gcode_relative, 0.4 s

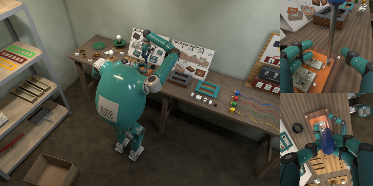R 435 39 1058, 0 0 -100, -98 19 0, 13, tips 0 -14 146, 12 18 146, -12 12 146. L 441 29 901, 40 -85 -34, -91 -42 -1, 50, tips 0 35 145, 12 -33 147, -12 -33 147. Base. Camera -872 -680 2171, 58 35 -73, 51 -86 0

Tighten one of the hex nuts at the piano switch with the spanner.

T1 G91 G1 X0.0 Y-0.5 Z1.2 A-0.2 B0.2 C47.5 S0.5
T2 G91 G1 X-0.3 Y0.1 Z-0.3
